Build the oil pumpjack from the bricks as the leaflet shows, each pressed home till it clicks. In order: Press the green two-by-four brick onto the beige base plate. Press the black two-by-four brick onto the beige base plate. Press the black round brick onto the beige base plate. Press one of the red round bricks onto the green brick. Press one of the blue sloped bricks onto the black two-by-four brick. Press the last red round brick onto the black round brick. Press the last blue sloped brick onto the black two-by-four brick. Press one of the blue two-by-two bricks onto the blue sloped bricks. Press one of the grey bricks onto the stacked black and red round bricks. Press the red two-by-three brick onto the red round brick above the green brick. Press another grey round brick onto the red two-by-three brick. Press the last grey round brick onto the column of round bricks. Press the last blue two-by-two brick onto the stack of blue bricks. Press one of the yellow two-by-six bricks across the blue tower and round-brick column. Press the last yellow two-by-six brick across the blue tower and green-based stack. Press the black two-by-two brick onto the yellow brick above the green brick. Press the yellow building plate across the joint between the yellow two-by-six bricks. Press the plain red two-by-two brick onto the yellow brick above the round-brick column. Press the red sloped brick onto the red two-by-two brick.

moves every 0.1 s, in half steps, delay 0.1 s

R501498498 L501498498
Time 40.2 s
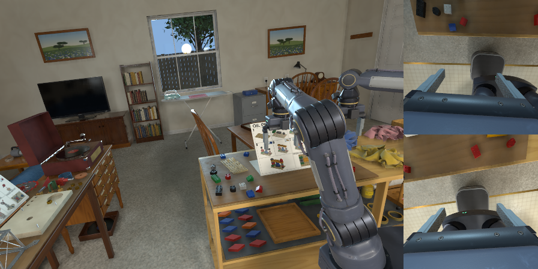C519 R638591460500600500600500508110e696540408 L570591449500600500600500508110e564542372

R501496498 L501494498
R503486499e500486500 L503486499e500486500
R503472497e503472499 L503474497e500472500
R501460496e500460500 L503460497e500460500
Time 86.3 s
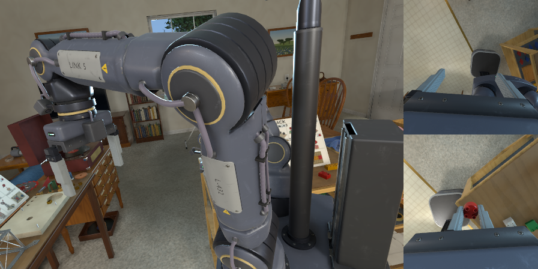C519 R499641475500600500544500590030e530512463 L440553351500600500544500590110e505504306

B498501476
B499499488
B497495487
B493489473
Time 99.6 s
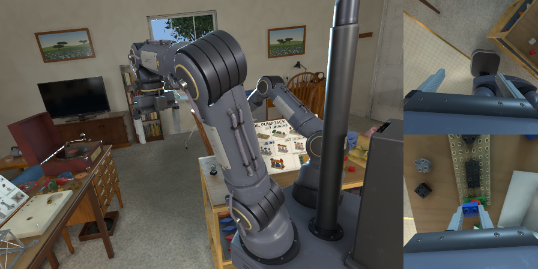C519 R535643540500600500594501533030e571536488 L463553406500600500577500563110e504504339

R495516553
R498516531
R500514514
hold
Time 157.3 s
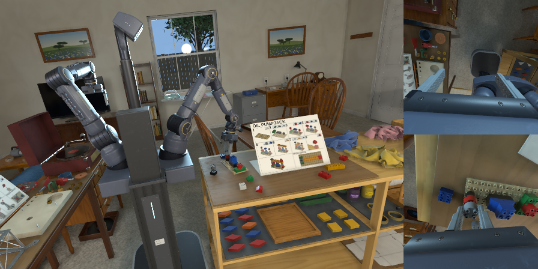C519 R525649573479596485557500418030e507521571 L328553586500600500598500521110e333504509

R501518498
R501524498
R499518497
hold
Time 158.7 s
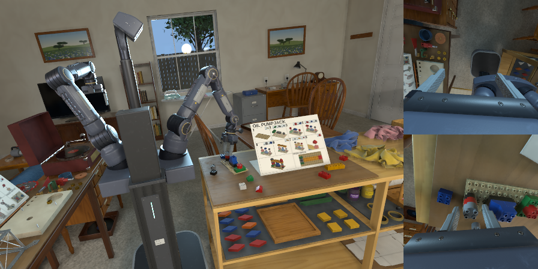C519 R525650573478596485557500418048e508522572 L328552586500600500598500521110e333504509

R499470497501498498500
R494458500504484495500
R488452505507468492500
R484458510512454487500
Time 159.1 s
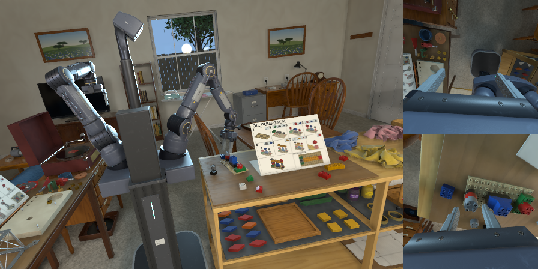C519 R524644573482597485564500423048e504518569 L328553586500600500598500521110e333504509

R481466513517444486500
R479474514519442487500
R476478516518446489500
R476480516515454492500
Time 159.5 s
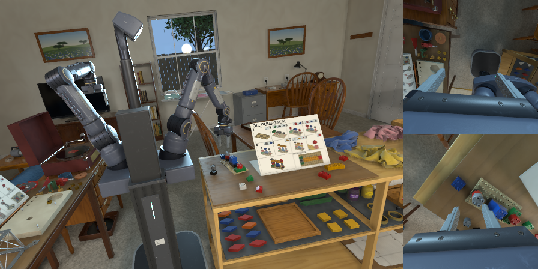C519 R520637576496600493588500453048e496510559 L328553586500600500598500521110e333504509

R481482513512466495500
R485486508507480498500
R488490505504492499500
hold
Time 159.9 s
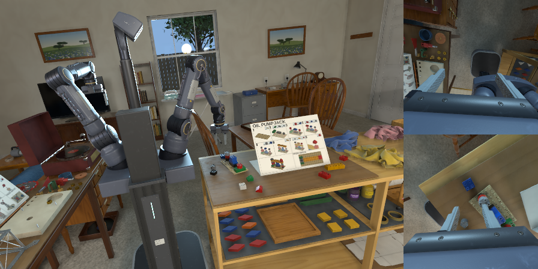C519 R516634579500600500596500474048e491506552 L328553586500600500598500521110e333504509

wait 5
R501500498
hold
hold
hold
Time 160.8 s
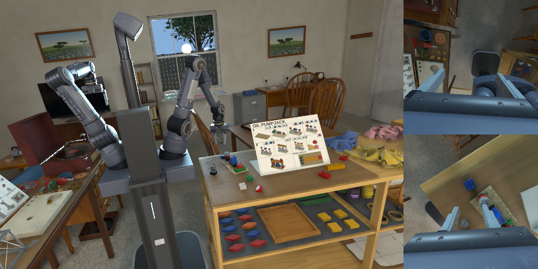C519 R516634579500600500596500474048e491506552 L328553586500600500598500521110e333504509

B498500500
B493501499
B484502498
R499498496500500500500 B475503497
B467504496
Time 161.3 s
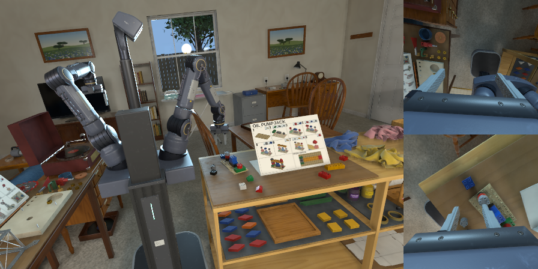C519 R517634576500600500596500474048e491506548 L329553584500600500598500521110e333504506

B460505495
B452505494
B448506493
B441507492
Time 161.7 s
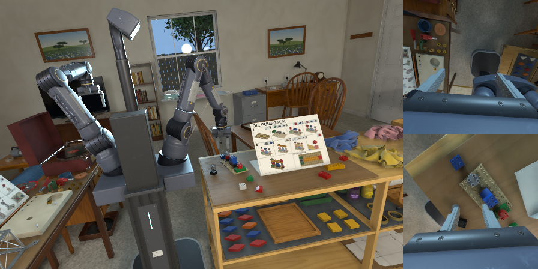C519 R519634558500600500596500472048e493506531 L331553568500600500598500519110e335504490

B437508492
B434508492
B431508492
B429508491
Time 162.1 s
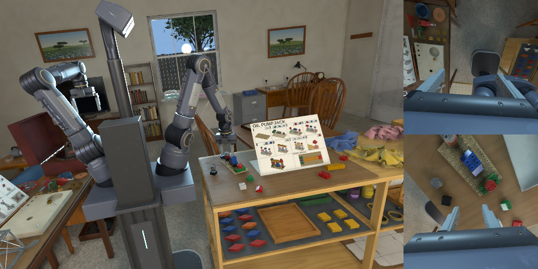C519 R522634528500600500595500470048e496506502 L335552543500600500599500517110e337504465

B428509491
B429509491
B430508491
B433508491
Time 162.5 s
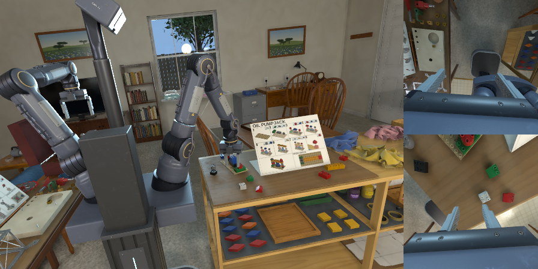C519 R525634495500600500595500467048e499506470 L338553515500600500599500514110e338504437

B436508492
B442507493
B448506494
B453505494
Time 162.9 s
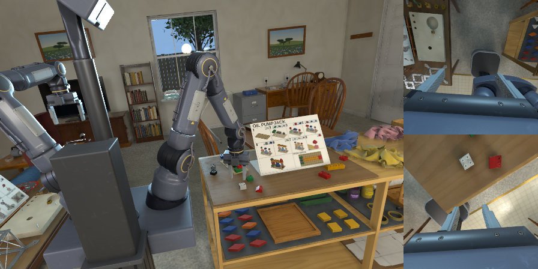C519 R527633465500600500594500465048e500506441 L341552489500600500599500512110e339504412

B462504495
B468504496
B476503497
B485502498
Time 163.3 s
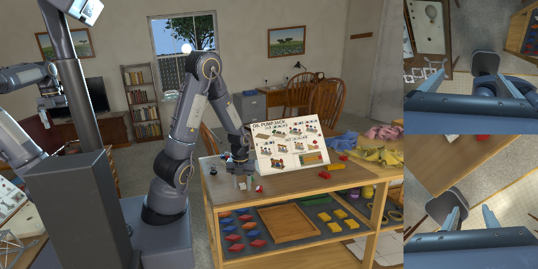C519 R528634446500600500593500464048e500506422 L342552473500600500599500511110e339504396

B493501499
hold
hold
B499499501
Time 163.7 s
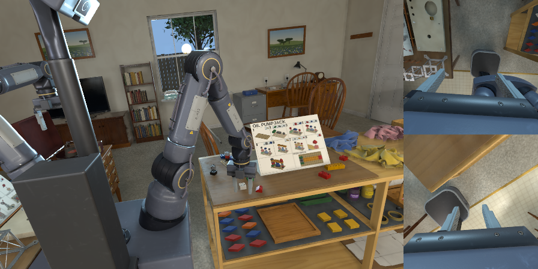C519 R528634442500600500593500463048e500506417 L342552469500600500599500510110e339504392

B497496503
B495491506
B492486509
B489481512
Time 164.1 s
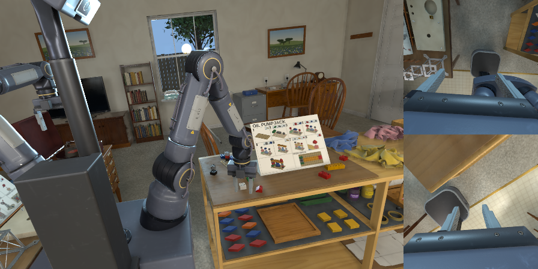C519 R529633442500600500593500464048e502506417 L343553468500600500599500511110e341504390

B486476516
B484472519
B481467522
B479462525
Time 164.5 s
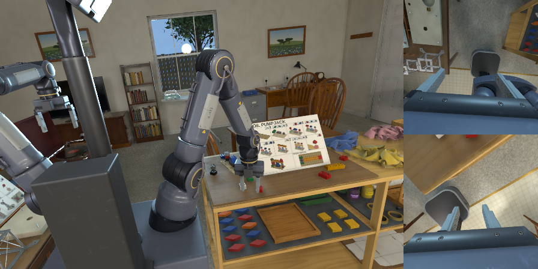C519 R537633442500600500595500468048e511506416 L350553460500600500599500516110e351504382

B477457528
B475455530
B473451532
B471447535
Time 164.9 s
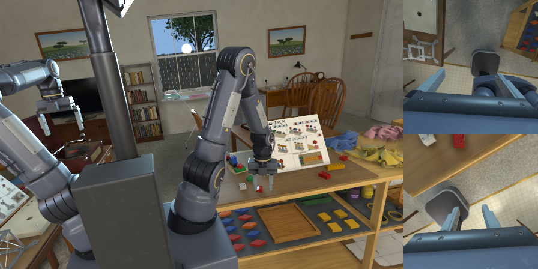C519 R551634444500600500597500476048e527506416 L363553446500600500597500523110e370504369

B470445537
B469443538
B467439540
B466437541
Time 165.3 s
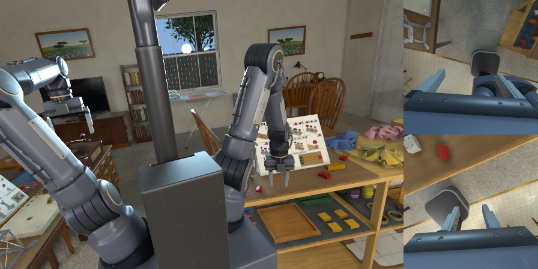C519 R569633448500600500599500487048e548506418 L382553430500600500594500534110e397504354

B465436542
B464434544
B465435543
B464433544
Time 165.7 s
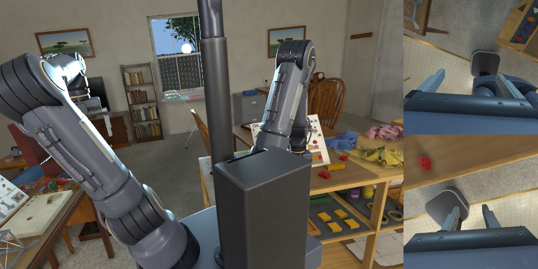C519 R590634455500600500600500499048e572506423 L406552414500600500589500545110e431504340

B464433544
B464434544
B465436542
B465436542
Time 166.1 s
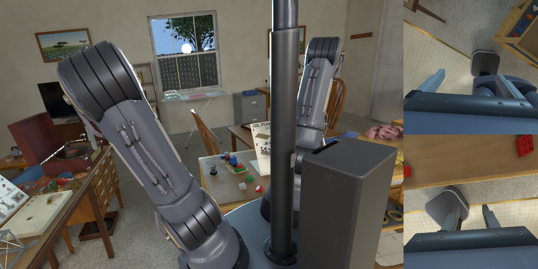C519 R610634466500600500599500512048e597506431 L434552400500600500582500557110e467504331

B466436542
B468440540
B469442538
B469444537
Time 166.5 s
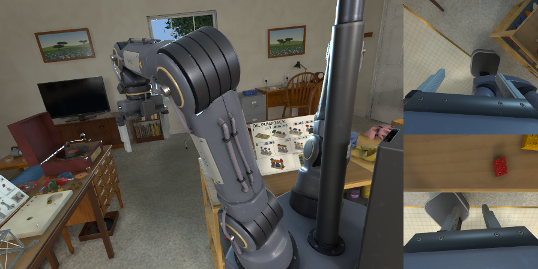C519 R627634477500600500597500524048e618506441 L460552391500600500575500566110e502504326

B471449534
B473452532
B476456529
B477459527
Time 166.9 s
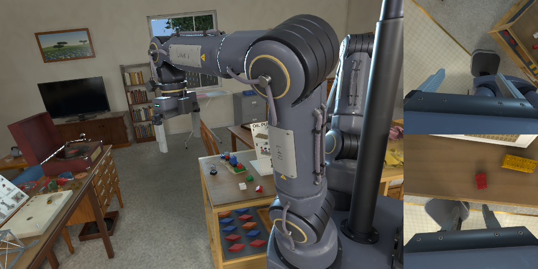C519 R641634489500600500594500534048e636506452 L483552386500600500568500574110e532504326

B479463524
B482468521
B485473518
B488478515
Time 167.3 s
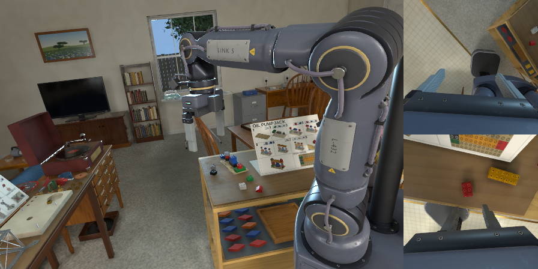C519 R650634498500600500591500541048e648506461 L500552384500600500562500578110e553504327

B490483512
B493488508
B495493505
hold
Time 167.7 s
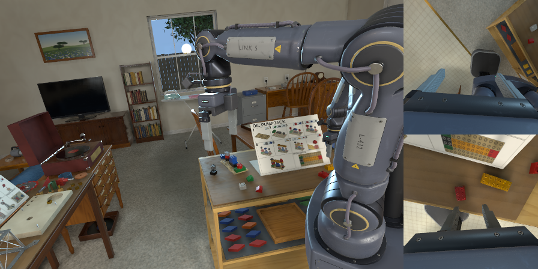C519 R654634503500600500590500544048e653506466 L509552383500600500559500581110e563504328

hold
hold
hold
hold
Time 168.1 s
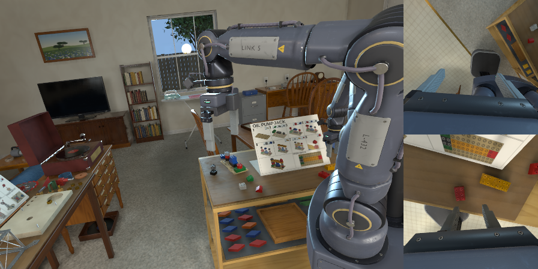C519 R654634503500600500589500545048e653506466 L509553383500600500559500581110e564504328

E504500
E523502
E554505
E588509
E612511
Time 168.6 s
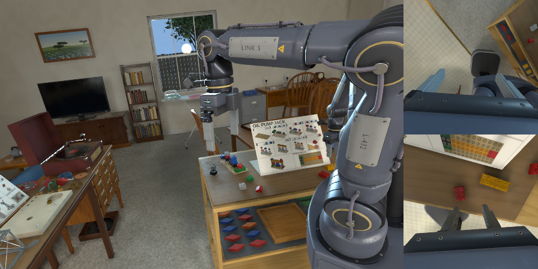C519 R654634503500600500589500545048e653506466 L509553383500600500559500581110e564504328

E619512
E607511
E579508
hold
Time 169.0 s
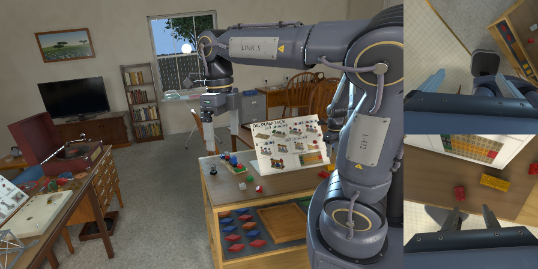C519 R654634503500600500589500545048e653506466 L509553383500600500559500581110e564504328

hold
hold
hold
hold
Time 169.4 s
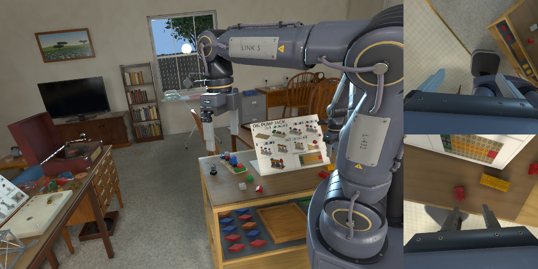C519 R654634503500600500589500545048e653506466 L509553383500600500559500581110e564504328

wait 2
R492504497
R481516495
R469544492
R461570491
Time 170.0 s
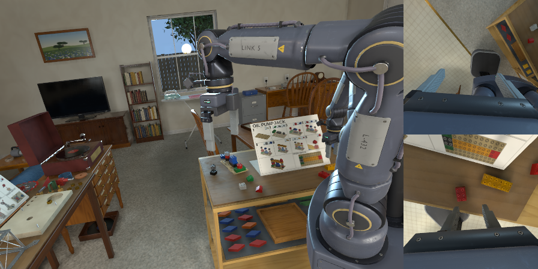C519 R652635503500600500589500545048e653506468 L509553383500600500559500581110e564504328

R467574494
R475566493500498500500
R487546496
R494526497
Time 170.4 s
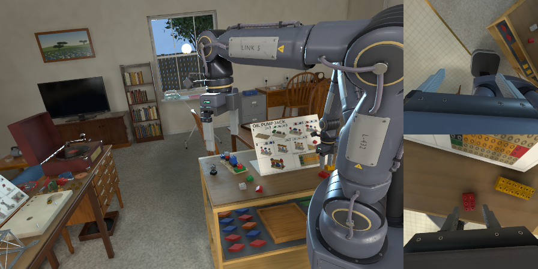C519 R645650501500600500589500545048e647515484 L509553383500600500559500581110e564504328

R498510498
R500502498
hold
hold
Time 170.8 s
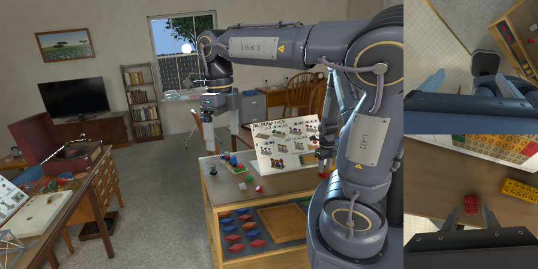C519 R644654501500600500589500545048e646518488 L509553383500600500559500581110e564504328

R502516498
R505534497
R505536497500500502500
R502526498500500502460
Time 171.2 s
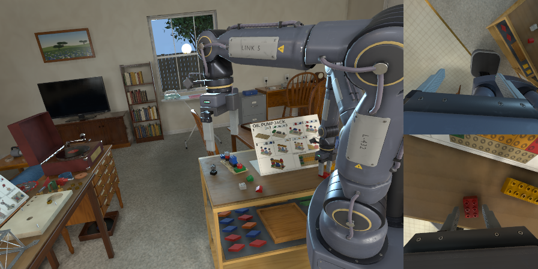C519 R645658501500600500589500546048e645521492 L509553383500600500559500581110e564504328

R500514498500500500460
R500506498500500500460
R500500498500500500461
hold
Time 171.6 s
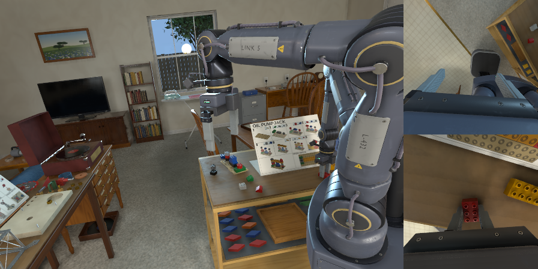C519 R645661501500600500589501545031e646525496 L509553383500600500559500581110e564504328

hold
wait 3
R502484498
R498466500
R481448505
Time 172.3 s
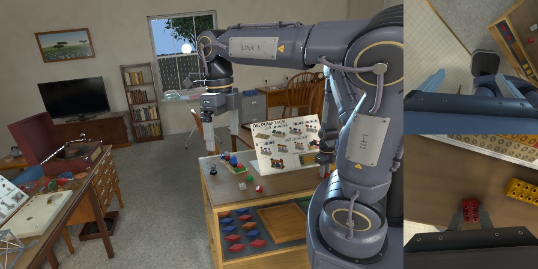C519 R645660501500600499589500546030e646524495 L509553383500600500559500581110e564504328

R459438511
R428448518
R405470522
R391482521500502500500
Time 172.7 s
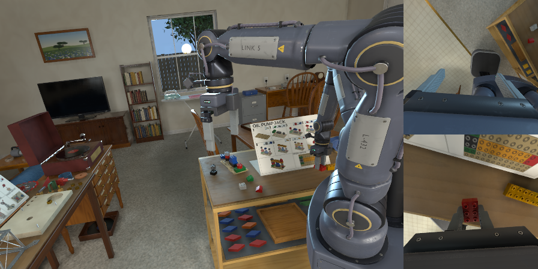C519 R636649503500600500589500545030e641515485 L509553383500600500559500581110e564504328

R389488517
R386488514500502502500
R386490510500504502500
R389490507
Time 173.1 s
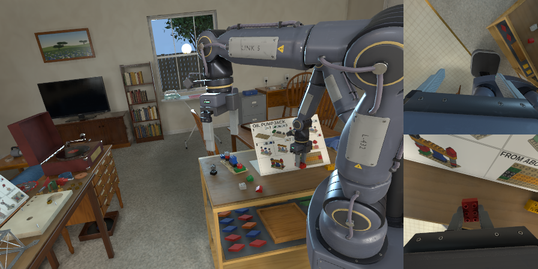C519 R612646508500600500590500544030e627514483 L509553383500600500559500581110e564504328

R387488506502504500500
R387486508502504500500
R391486507500504502500
R389484509500504502500
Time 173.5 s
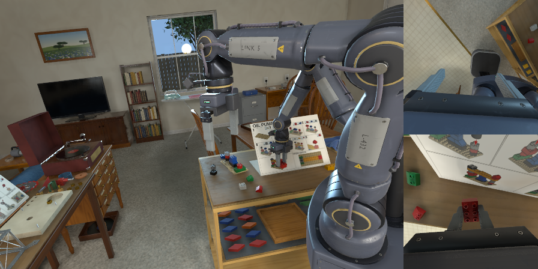C519 R588644509500600500591500541030e613516481 L509553383500600500559500581110e564504328

R390482511500504502500
R389482517500504502500
R394484528500506500500
R399486543
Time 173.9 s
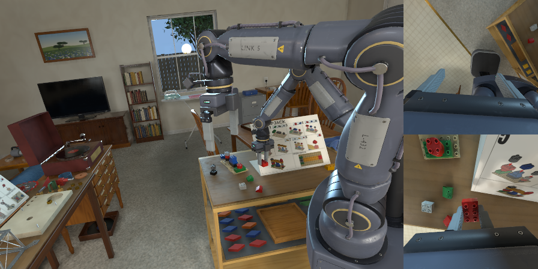C519 R564640512500600500592500539030e601521479 L509553383500600500559500581110e565504328

R409490557502504502500
R429498571
R446504578500502502500
R465510571
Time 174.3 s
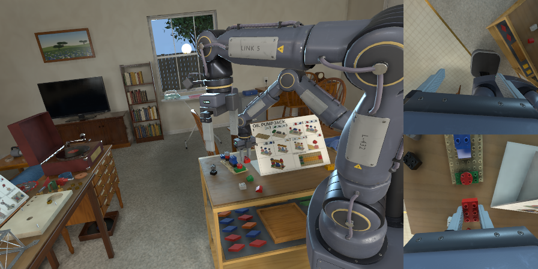C519 R544639524500600500593500536030e591531483 L509553383500600500559500581110e565504328

R478514557502502500500
R489514539
R496510522
R501504508
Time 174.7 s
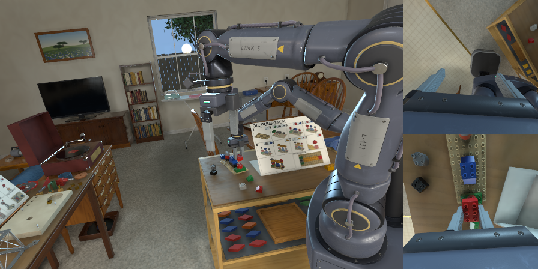C519 R539642536500600500594500534030e587542489 L509553383500600500559500581110e565504328

hold
hold
hold
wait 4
R502516498
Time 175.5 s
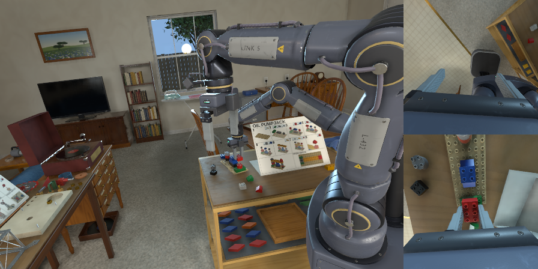C519 R538642537500600500594500534030e586543489 L509553383500600500559500581110e565504328

R502532498
R502530498
R502518498
R502510498
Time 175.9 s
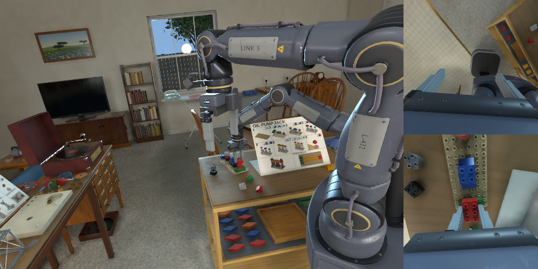C519 R539648537500600500594500534030e585546490 L509553383500600500559500581110e565504328

R502508498
R500508498
R500512498
R500520498
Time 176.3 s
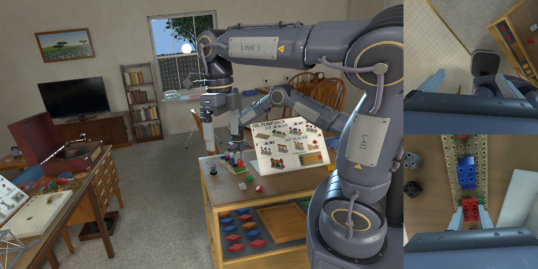C519 R539649537499600500594500535030e585547491 L509553383500600500559500581110e565504328

R500528498500500500500
hold
R502530498
hold
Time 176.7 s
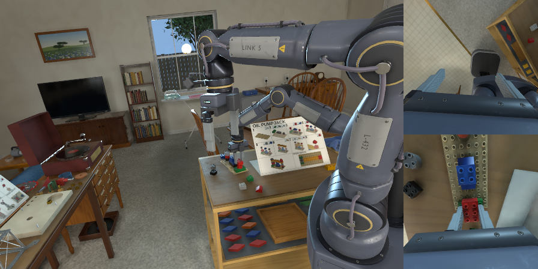C519 R539649537499600500594501535030e585548491 L509553382500600500559500581110e564504328

hold
R500514498
R500500498
R500498498
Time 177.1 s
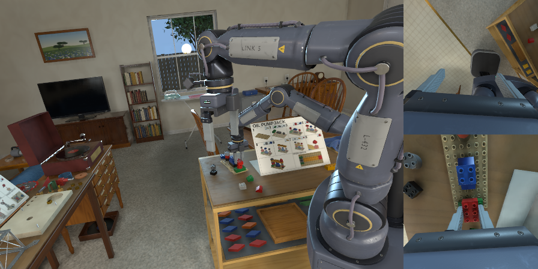C519 R539649537499600500594500535030e585548491 L509553383500600500559500581110e564504328

hold
R500496498
hold
hold
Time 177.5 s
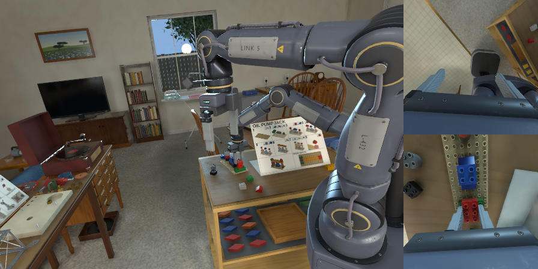C519 R538649537500600500594500535030e585547491 L509553383500600500559500581110e565504328

R503498496
hold
R504498499
R504498501
R504498503
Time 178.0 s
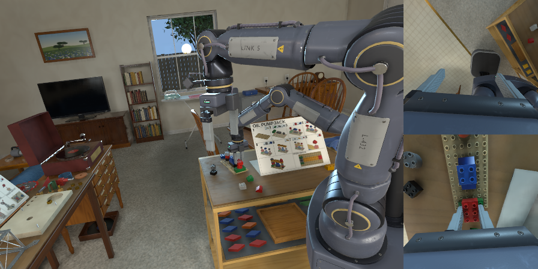C519 R539649537499600500594501535030e585547491 L509553383500600500559500581110e565504328

R500498502
R498500502
R498500500
R499498496
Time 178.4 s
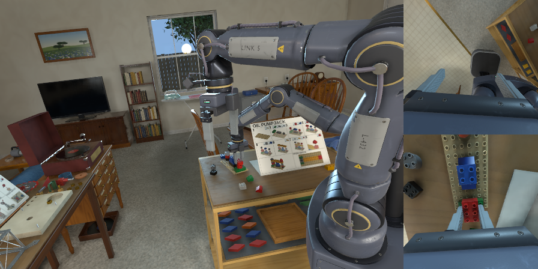C519 R538649538500600500594500535030e585547491 L509553383500600500559500581110e565504328

R501498494
R503498494
R505500497
R504502501
